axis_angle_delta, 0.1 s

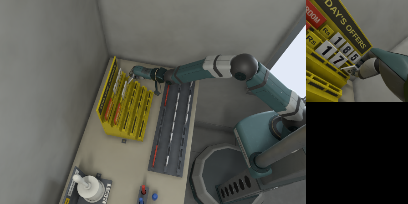R 518 608 168, 38 39 -84, 45 71 54, 0, tips 16 40 125, 17 56 125, 7 45 62. Base. Camera -200 691 1245, 45 -13 -88, -22 -98 3

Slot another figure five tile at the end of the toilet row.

position: 0.4 0.1 0.0; rotation: -0.79 0.61 -0.06 4.9; thumb: 0.2 1.1 -0.3; index: 0.1 -1.0 -0.4; middle: 0.0 0.0 0.0
base: 0.0 0.0 0.0
